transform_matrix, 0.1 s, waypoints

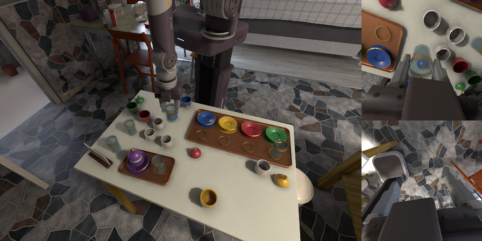R 278 -474 1099, 0 0 -100, 0 -100 0, 94. L 331 221 957, -1 0 -100, 67 -74 0, 45. Base. Camera 588 647 1433, -39 -54 -74, -79 62 -4
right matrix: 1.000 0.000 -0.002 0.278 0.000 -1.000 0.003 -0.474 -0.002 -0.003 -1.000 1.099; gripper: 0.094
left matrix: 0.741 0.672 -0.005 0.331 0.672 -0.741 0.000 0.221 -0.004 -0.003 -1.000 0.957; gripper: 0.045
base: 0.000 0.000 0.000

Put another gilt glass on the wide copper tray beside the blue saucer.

right matrix: 1.000 0.000 -0.001 0.278 0.000 -1.000 0.001 -0.474 -0.001 -0.001 -1.000 1.099
left matrix: 0.684 0.730 -0.006 0.266 0.730 -0.684 -0.006 0.285 -0.009 0.000 -1.000 0.947; gripper: 0.036
